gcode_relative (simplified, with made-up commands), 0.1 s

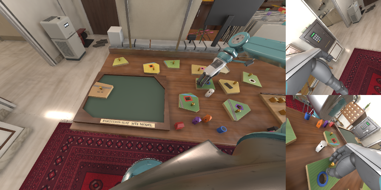R 426 -492 27, 0 0 -100, -9 100 0, 23, tips 15 27 124, 24 66 125, 7 66 125. L 95 539 309, 0 0 -100, -78 -63 0, 96, tips 15 12 123, 21 -106 124, 4 -106 125. Base. Head -22 54. Camera 207 -27 435, 54 -22 -81, -37 -93 0

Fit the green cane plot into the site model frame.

T1 G91 G1 X0.0 Y0.0 Z0.0 A0.0 B0.0 C0.0 S20.6
T1 M100 (thumb) 0.8 1.2 0.0
T1 M100 (index) 0.0 -1.0 0.0
T1 M100 (middle) 0.0 -3.3 -0.2
